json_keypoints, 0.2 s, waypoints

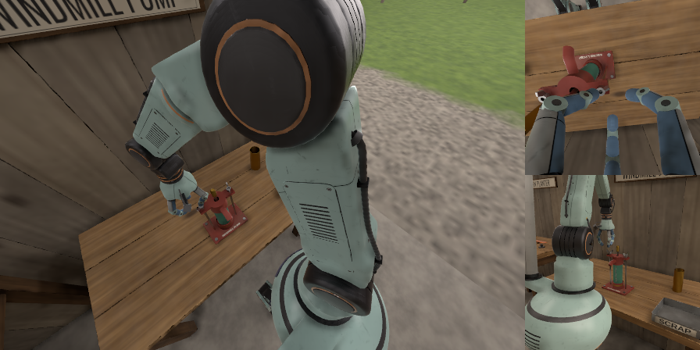R 393 167 284, 1 1 -100, 61 79 1, 45, tips 0 -31 147, 26 15 147, -26 15 147. Base. Camera 29 162 796, 47 -39 -79, -64 -77 0
{"arm": {"points": [392.5, 166.0, 403.6, 373.4, 141.1, 283.3, 413.2, 192.6, 284.0], "thumb": [0.0, -30.7, 146.8], "index": [26.1, 15.3, 146.7], "middle": [-26.5, 15.5, 146.7]}, "base": [0.0, 0.0, 0.000]}

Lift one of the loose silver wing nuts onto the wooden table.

{"arm": {"points": [392.4, 154.6, 398.4, 369.0, 131.6, 278.4, 416.1, 177.6, 278.4], "index": [26.4, 15.6, 146.8], "middle": [-26.7, 15.8, 146.8]}, "base": [-0.1, 0.0, 0.000]}
